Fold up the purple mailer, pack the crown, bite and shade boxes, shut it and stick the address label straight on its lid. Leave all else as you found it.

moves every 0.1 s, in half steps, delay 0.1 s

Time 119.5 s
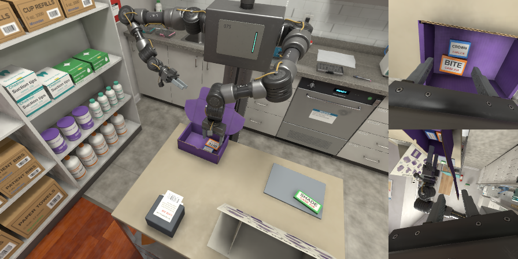C546 R488667489577531445540543581035e408605570 L525704426500600499414500550082e578610414

L587486435492458499500e570460469
L593492435492456499500
L593496437490454499500
L591496437490456497500
L589494437492456497500
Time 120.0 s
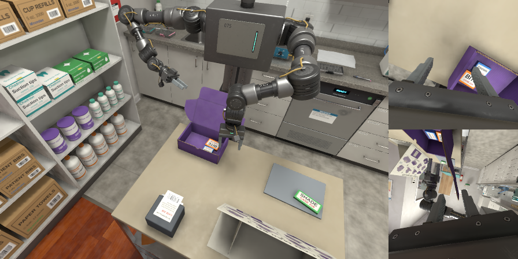C546 R488667488577531445540543581035e408604570 L546699409502600492401503514082e597602406

L591494437492454499500
L593494437490456499500
L595494437490456499500
Re500502500 L593494437490456497500e564490499
L593494437490456497500e558488500
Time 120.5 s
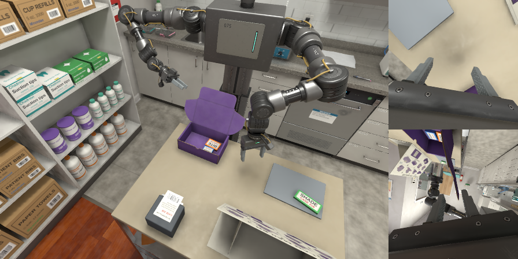C546 R488667489577531445540543581035e408604570 L571697392508599486404504473082e618601403

L591496439490456499500
L591498439492458499500
L591502439496462502500
L591512441500470504500
L589524441503478506500
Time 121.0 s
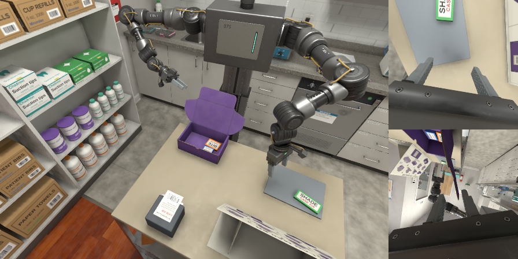C546 R488667489577531445540543581035e408605571 L595697376515598484422501438082e635600404

L582532444507486509500
L578538446511492511500
L578542446512498515500
L578546448514500516500
L571544453513500513500
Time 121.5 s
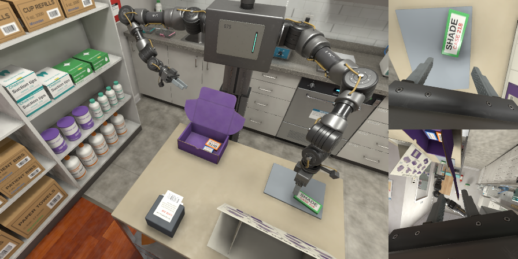C546 R488667489577531445540543581035e408605571 L617706360507600494430500429082e645607407

L543526468507500509500
hold
hold
L498498502
L500502500500500500484
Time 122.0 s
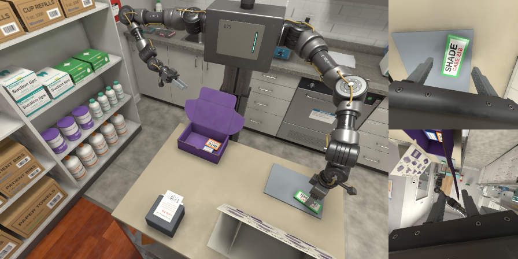C546 R488667488577531445540543581035e408605570 L627712354500600500430500429082e641613407

L500516498
L500530498
L500536500
L500534500
L498534500
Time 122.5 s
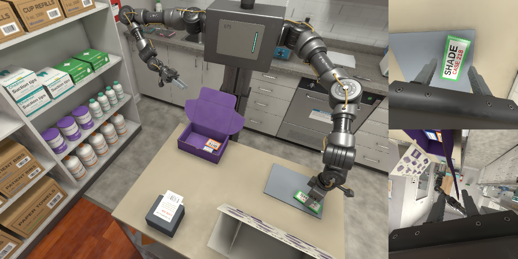C546 R488667488577531445540543581035e408605570 L627717353500600501430500429066e638617407

L500532500
L502520500
L500506500
hold
hold
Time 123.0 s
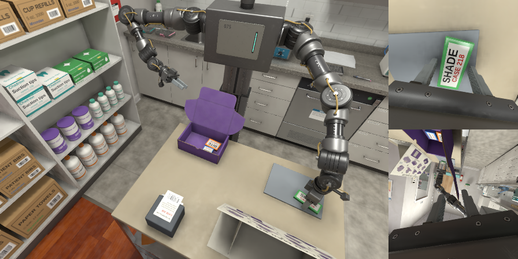C546 R488667488577531445540543581035e408605570 L627723353500600500430500429066e634622407

L500498500500500500477
hold
hold
hold
hold
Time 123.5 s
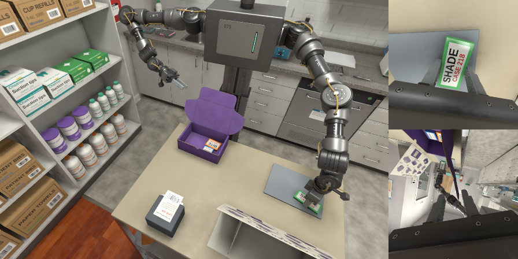C546 R488667489577531445540543581035e408605570 L627723354500600500430500429049e634622407

hold
L494458501498502500493
L481418504498504500500
L448422513496510500500
L417454524496518498500
L397472526494522497504e475470489
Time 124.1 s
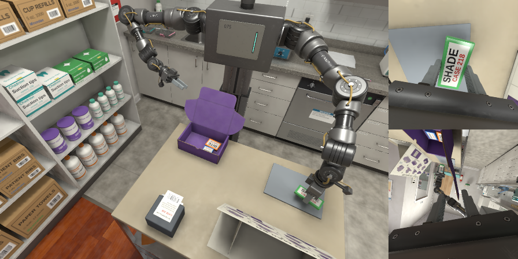C546 R488666488577531445540543581035e408605570 L622711355500600498427499431049e641613407

L393480523494522497500
L393484523492522497500
L397484524492522497500
L395482525494522497500
L395482525494522497500
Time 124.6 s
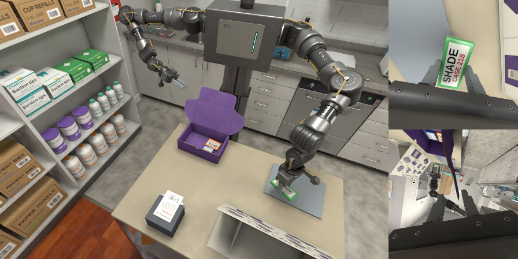C546 R488667488577531445540543581035e408605570 L594705361502600492415498448049e631607404

L395484525492522497500
L395484525492522497500
L397484524492520497500
L395484523492522497500
L397484526492522497500e410486511
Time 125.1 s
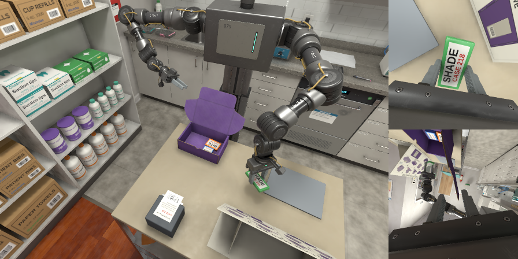C546 R488667488577531445540543581035e408605570 L566701368503599484406497466049e612605404

L395482527494522497500
L398484532494522497500
L400486538494524497500
L404488550496526498500
L411490561498528498500
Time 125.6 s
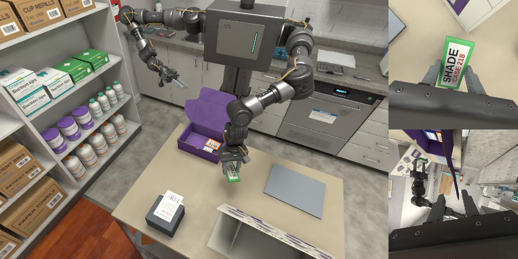C546 R487667489577531445540543581035e408605571 L538697376502598478401499487049e589603409

L422494574500530498500
L433496584504530496500
L444500593506530497500
L454504600508530499500
L459506602510530499500
